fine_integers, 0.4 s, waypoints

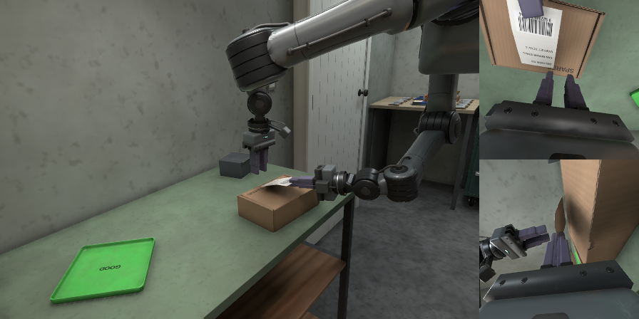R 377 85 116, 99 2 -13, -13 3 -99, 0. L 485 112 154, 6 -1 -100, 28 96 1, 24. Base. Camera 70 872 483, 51 -80 -32, -85 -52 -6
37742,8466,11640,-12864,13049,-11052,19,48452,11198,15425,4307,30517,-46,2372,0,0,0

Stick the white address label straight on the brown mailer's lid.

37649,8402,9448,-12872,13049,-11052,0,47038,6791,12194,4265,30311,-131,2363,-38,-59,7
